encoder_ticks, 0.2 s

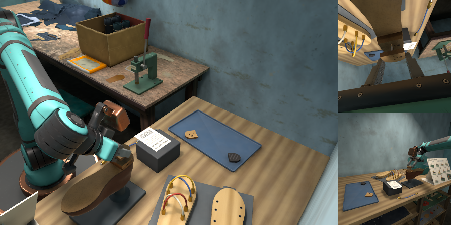R joints 0 1 99 42 95 -110, 619 148 196, -21 66 -72, -95 -31 0, 46. Camera 1149 -91 743, -64 49 -59, 59 81 3
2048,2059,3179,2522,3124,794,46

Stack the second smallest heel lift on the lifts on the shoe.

2048,2060,3186,2521,3118,789,36
